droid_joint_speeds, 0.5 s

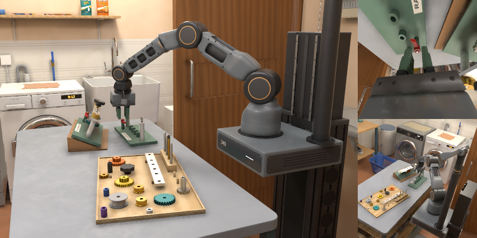R joints 46 50 72 -9 50 -131, 453 -443 79, 0 -18 -98, 100 0 0, 22. Torso joints 537. Base. Camera 804 1060 439, -36 -90 -24, -93 38 0

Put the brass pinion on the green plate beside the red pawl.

[-0.12, -0.32, 0.04, 0.03, 0.32, 0.41, 0.66, 0.000, 0.000, 0.000, 0.000]
